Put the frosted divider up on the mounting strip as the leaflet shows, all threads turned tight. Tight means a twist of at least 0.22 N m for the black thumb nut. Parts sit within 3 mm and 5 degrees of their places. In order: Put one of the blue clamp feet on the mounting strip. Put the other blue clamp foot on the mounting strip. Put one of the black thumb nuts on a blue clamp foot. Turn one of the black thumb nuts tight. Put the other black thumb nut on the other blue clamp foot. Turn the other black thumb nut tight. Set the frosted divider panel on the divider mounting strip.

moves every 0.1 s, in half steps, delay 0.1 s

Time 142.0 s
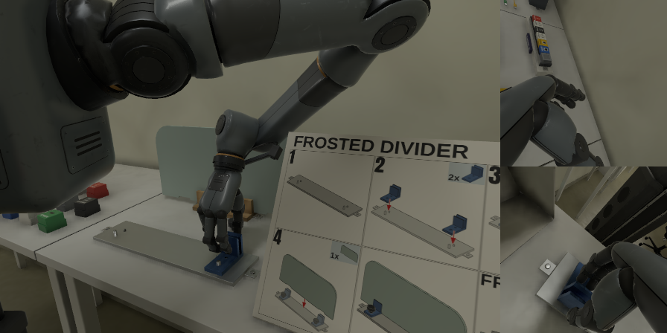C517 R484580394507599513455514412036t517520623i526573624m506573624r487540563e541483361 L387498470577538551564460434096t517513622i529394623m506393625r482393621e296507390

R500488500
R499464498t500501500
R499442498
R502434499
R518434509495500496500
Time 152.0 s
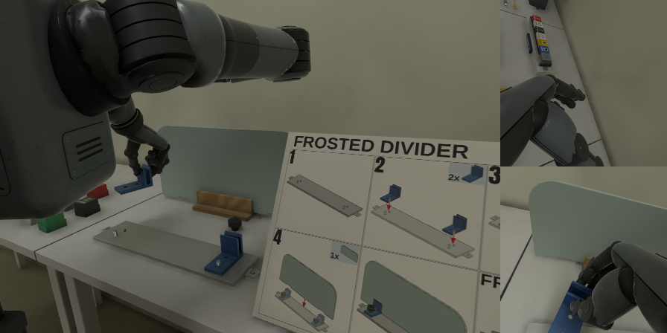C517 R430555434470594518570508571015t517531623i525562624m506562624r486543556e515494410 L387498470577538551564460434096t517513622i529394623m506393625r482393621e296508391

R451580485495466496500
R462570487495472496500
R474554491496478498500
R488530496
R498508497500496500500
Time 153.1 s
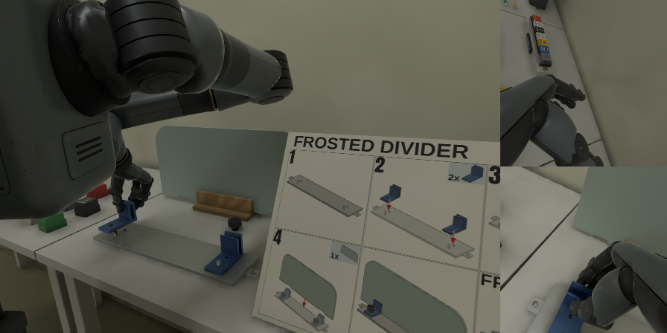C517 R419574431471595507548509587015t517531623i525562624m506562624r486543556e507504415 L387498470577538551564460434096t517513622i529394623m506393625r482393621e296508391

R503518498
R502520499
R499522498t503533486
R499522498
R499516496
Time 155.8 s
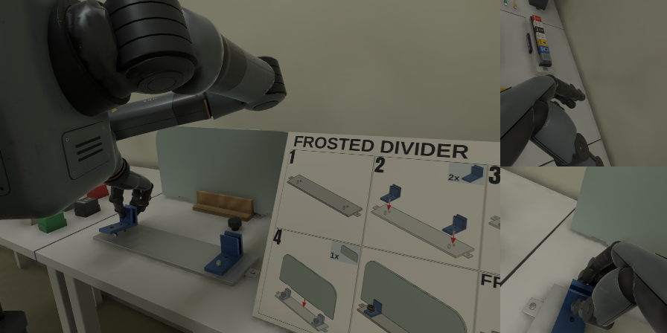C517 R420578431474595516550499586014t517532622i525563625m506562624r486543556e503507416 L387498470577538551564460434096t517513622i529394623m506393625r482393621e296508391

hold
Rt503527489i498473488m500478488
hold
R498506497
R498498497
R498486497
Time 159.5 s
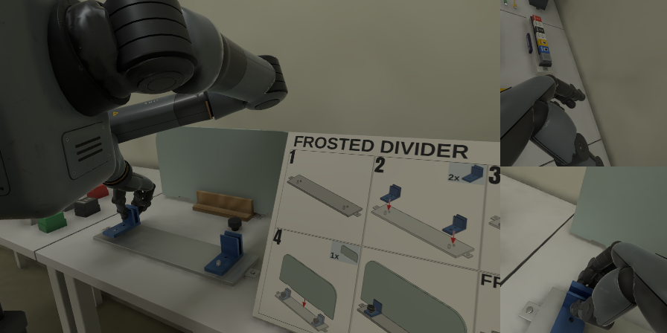C517 R421578432473594520549495587014t516529623i525560624m506560623r486543556e504507416 L387498470577538551564460434096t517513622i529394623m506393625r482393621e296508391

hold
hold
Rt502519494i499490496m500492497
R501500502t499500500i500499500m500499500
Rt500499500i500501500m500501500
Rt500499500i500502500m500502500
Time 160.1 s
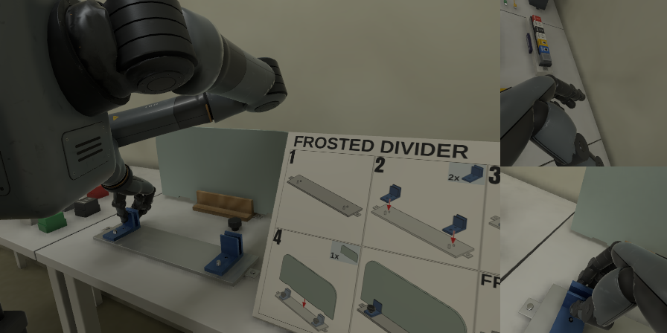C517 R421580432473594520549495587016t516527624i525560624m506560623r486543556e503507416 L387498470577538551564460434096t517513622i529394623m506393625r482393621e296508391

Rt500499500i500502500m500502500
Rt500499500i500503500m500503500
Rt500493499i501509500m500509500r500499504
Ri501509501m500509501r500497506
Rt501496500i501507501m500507501r500498507
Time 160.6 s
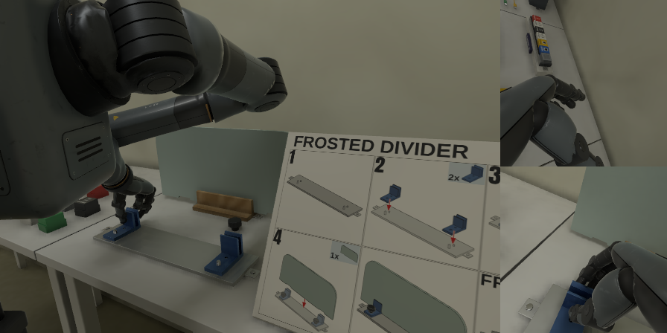C517 R421580432473594520549495587028t516522623i525567624m506567623r487542558e503507416 L387498470577538551564460434096t517513622i529394623m506393625r482393621e296508391

Ri500504501m500504501r500499506
R500496500i500502500r500500504
R503474498t500501500r500500503
R505450497t500499500i500502500m500502500
R511436495501500497500t500496500i500505500m500505500
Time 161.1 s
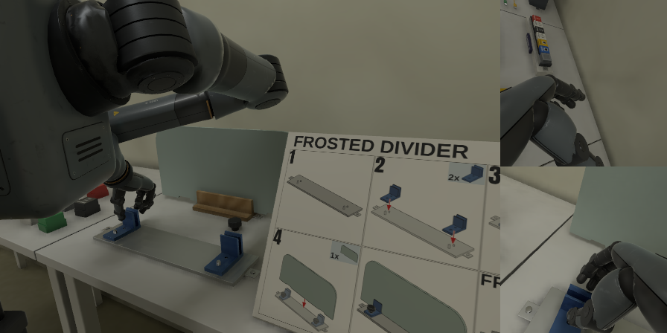C517 R421577432473594520549495587036t517520624i526573625m506573624r487540566e504506416 L387498470577538551564460434096t517513622i529394623m506393625r482393621e296508391

R523436499498500494500e525462490
R551452504495498486500
R580470508493498478500
R597488504492498477500t500499500
R603502498494500480500
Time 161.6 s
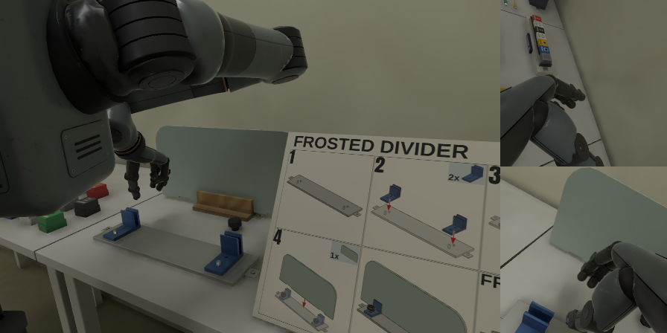C517 R435564433485598516547492588045t517516624i526578625m506578625r487540566e513494412 L386498470577538551564460434096t517513622i529394623m506393625r482393621e296508391

R604512493493504483500
R603516488493506486500
R602522487492506488500
R602528487492508491500
R598530487491512494500
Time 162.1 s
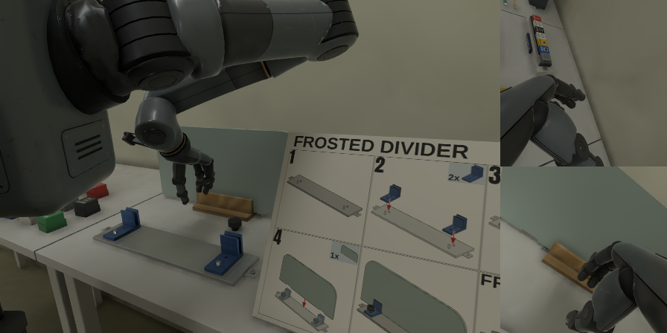C517 R464569430499600509550492586045t517516624i526578625m506578625r487540566e530485393 L387498470577538551564460434096t517513622i529394623m506393625r482393621e296508391

R594530489492514496500
R580528494492514498500
R558522497491514501500
R532512500494510502500
hold
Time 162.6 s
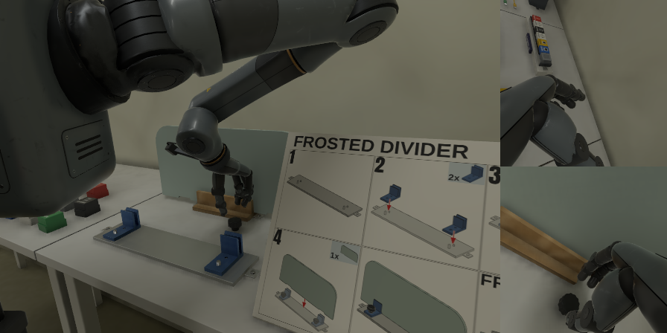C517 R484576428501600501560498580045t517516624i526578625m506578625r487540566e537480376 L387498470577538551564460434096t517513622i529394623m506393625r482393621e296508391

hold
hold
hold
hold
R499520498
R499538498t500503500i500497500m500497500
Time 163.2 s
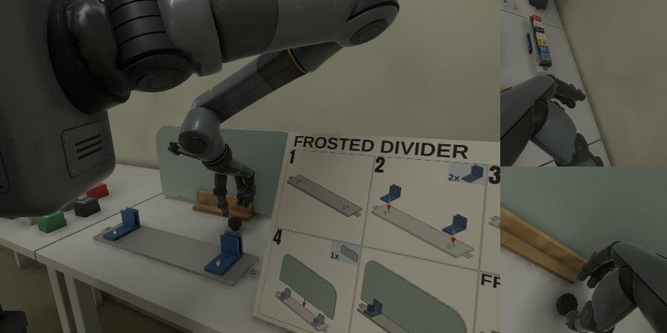C517 R485576428501600501560499580045t517516624i526578625m506578625r487540566e537480375 L387498470577538551564460434096t517513622i529394623m506393625r482393621e296508391

R499542498t500505500i500495500m500495500
R500536500t500505500m500495500
R500520500t500505500i500495500m500495500
Rt500504500i500495500m500495500
Rt500504500i500495500m500495500
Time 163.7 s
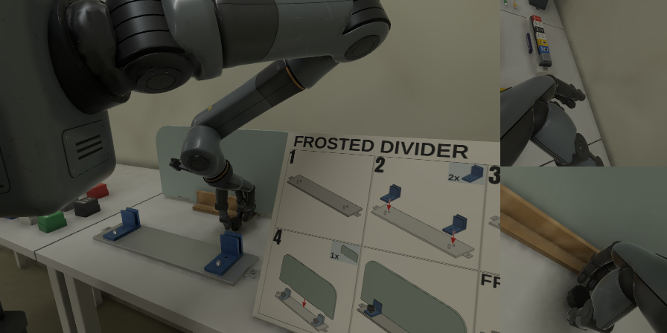C517 R485585428501600501560499580035t517521624i526572625m506572625r487540566e537485379 L387498470577538551564460434096t517513622i529394623m506393625r482393621e296508391

Rt500504500i500495500m500495500
R500500500t500499500i500499500m500495500
Rt500502500i500499500m500499500
Rt501517496i499492498m500494498r500500499
Rt503532489i499485495m500488494r500500497
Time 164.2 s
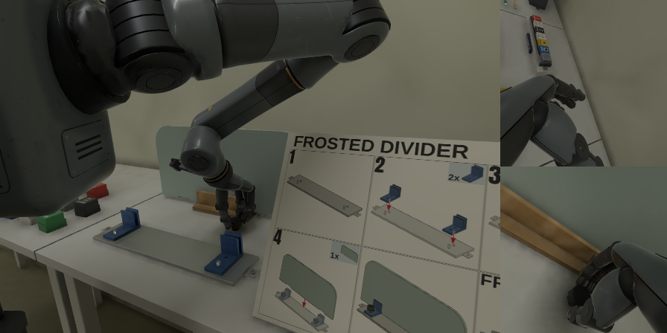C517 R485585428501600501560499580029t517522624i525568625m506566625r487540566e537485379 L387498470577538551564460434096t517513622i529394623m506393625r482393621e296508391

Rt504534487i499483494m500485493
Rt504534487i498481494m500483493r500500497
R500494500t504534487i498480494m500483493r500500497
R500470500t504535486r500500497
R496444498t505536485i498479493m500482492r500500497
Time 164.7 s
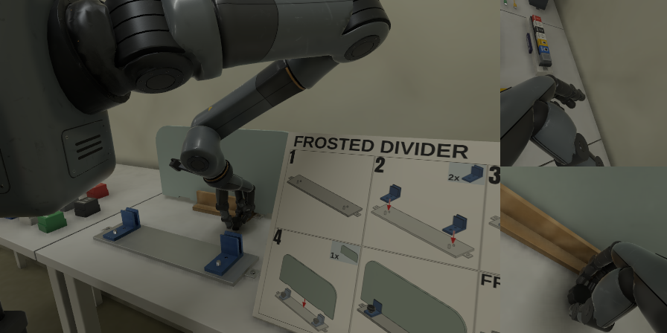C517 R485585428501600501560499580024t516526623i525568625m506566624r487540563e537485379 L387498470577538551564460434096t517513622i529394623m506393625r482393621e296508391

R475426485499510496500r500500497e497470502
R455422473498520494500t506538484e481478540
R445438472498522494500r500501498e464472572
R447456478500520493500e450474590
R450462480500520493500e451482584
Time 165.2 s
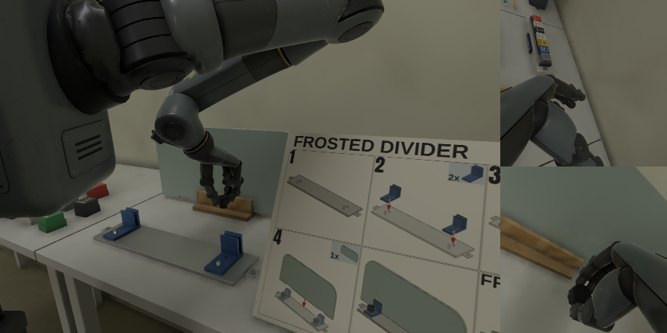C517 R479568424503600501568497574024t516526623i525567625m506566624r487540559e533478384 L387498470577538551564460434096t517513622i529394623m506393625r482393621e296508391

R438462477499524496500m500481492r500501499e440500589
R416460472501530494500e408500613
R401464471501534494500e370488619
R392472476502536496500e351476601
R394484482503538498500e352474574
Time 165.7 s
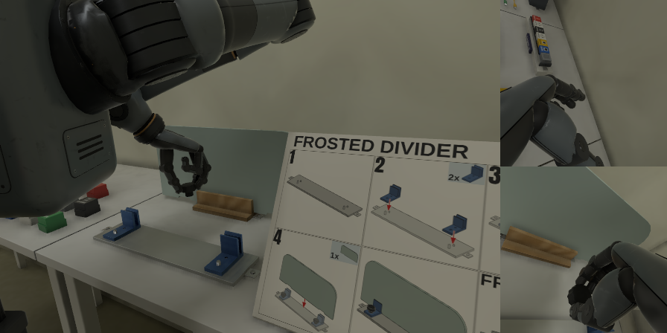C517 R459557416509600501584492553024t516526623i525567625m506566624r487542557e511475412 L387498470577538552564460434096t517513622i529394623m506393625r482393621e296508391

R397498487503538501500e359474549
R406510493504538502500e369472528
R413522501503538505500e382474512
R419532509503538505500e404496507
R426542516504538507500e429530509
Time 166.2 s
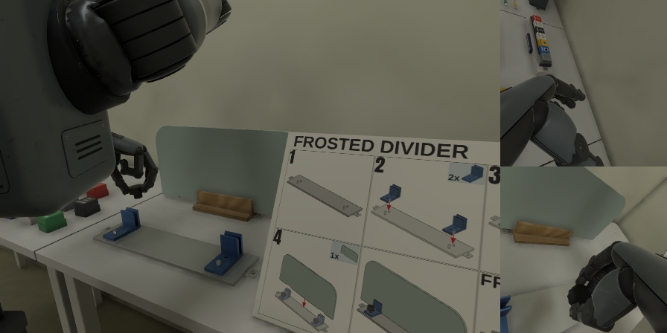C517 R433557414510599502597490520024t516526623i525567625m506566624r487542557e474468424 L387498470577538552564460434096t517513622i529394623m506393625r482393621e296508391

R437554521503536508500e452552511
R447562526503536508500
R457564526503534508500
R469558526503528508500
R482540520503518508500
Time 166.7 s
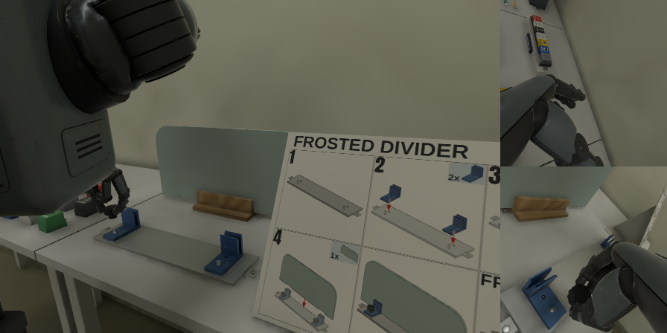C517 R416572419506600502599494486024t516526623i525567625m506566624r487542557e459480426 L387498470577538551564460434096t517513622i529394623m506393625r482393621e296508391

R494518509502508503500
R500504500501502502500
hold
hold
R507500500500498500500
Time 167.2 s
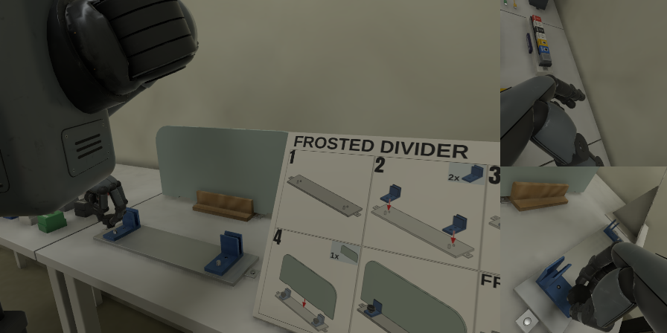C517 R414577422503600503597498477024t516526623i525567625m506566624r487542557e458484427 L387498470577538551564460434096t517513622i529394623m506393625r482393621e296508391

R513500501
hold
R503500501499500498500
hold
R500500500
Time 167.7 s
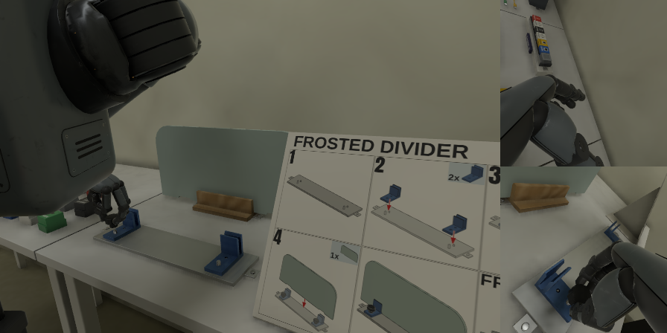C517 R415577422503600503598497478024t516526623i525567625m506566624r487542557e460484427 L387498470577538551564460434096t517513622i529394623m506393625r482393621e296508391

Rt507538483i498478492r500501499
R502506499
R500512500
R500514500
R500512500500504500500
